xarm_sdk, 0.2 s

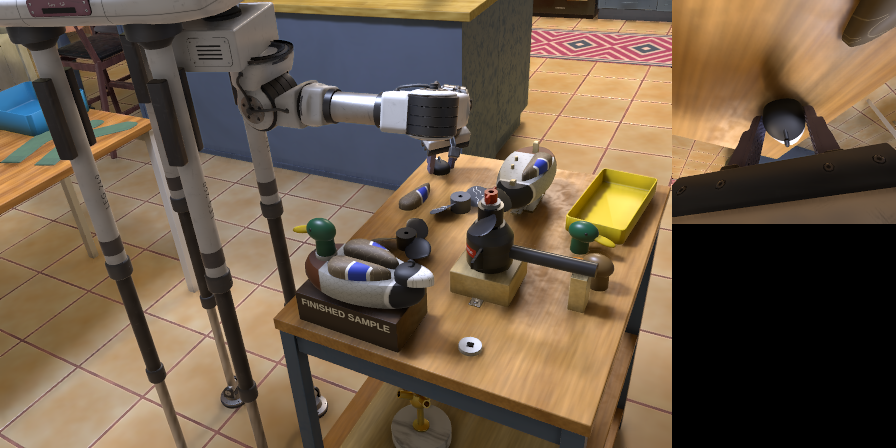R 535 335 838, -19 28 -94, -82 -57 -1, 48. Base. Camera 804 -1153 1635, -31 79 -53, 95 30 -11
arm.set_servo_cartesian([534.5, 334.6, 837.7, -179.6, 19.9, -55.3])
arm.set_gripper_position(368)
base.move(0.0, 0.0, 0.0)

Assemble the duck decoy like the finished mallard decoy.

arm.set_servo_cartesian([536.7, 332.5, 860.8, -178.9, 19.1, -53.0])
arm.set_gripper_position(291)
base.move(0.0, -0.1, 0.0)
